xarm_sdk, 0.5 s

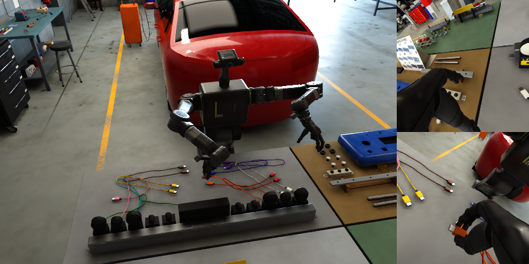R 484 -196 133, 5 -14 -99, -100 -4 -4, 13, tips 15 31 124, 24 58 125, 6 59 125, -10 42 56, -22 41 51. L 441 370 215, 8 -11 -99, -77 -64 0, 96, tips 15 12 123, 24 -105 124, 6 -106 125, -10 -40 66, -21 -39 60. Base. Camera 1669 -391 1191, -83 11 -55, 15 99 -3
right.set_servo_cartesian([484.4, -196.1, 132.7, -177.7, -8.3, -87.9])
right.set_gripper_position(114)
right.move_thumb(15.3, 30.8, 124.1)
right.move_index(24.0, 58.3, 125.2)
right.move_middle(6.4, 58.9, 124.9)
right.move_ring(-9.8, 41.6, 56.5)
right.move_little(-21.7, 40.8, 51.4)
left.set_servo_cartesian([441.1, 370.5, 215.0, 179.7, -7.8, -50.0])
left.set_gripper_position(850)
left.move_thumb(15.1, 12.3, 123.0)
left.move_index(24.0, -105.4, 124.3)
left.move_middle(6.1, -106.2, 125.3)
left.move_ring(-9.8, -40.3, 66.0)
left.move_little(-21.3, -39.1, 59.5)
base.move(0.0, 0.0, 0.0)

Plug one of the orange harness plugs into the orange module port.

right.set_servo_cartesian([506.3, -259.7, 153.3, -178.0, -9.4, -55.5])
right.set_gripper_position(0)
right.move_thumb(17.2, 48.7, 118.1)
right.move_index(22.3, 49.2, 121.9)
right.move_middle(5.9, 50.5, 121.3)
right.move_ring(-10.8, 43.6, 55.5)
right.move_little(-21.6, 41.5, 50.7)
left.set_servo_cartesian([440.8, 370.1, 215.1, 179.8, -7.7, -50.0])
left.move_thumb(15.0, 12.0, 123.1)
left.move_index(23.6, -105.5, 124.3)
left.move_ring(-10.0, -40.3, 66.3)
left.move_little(-21.0, -39.2, 59.4)
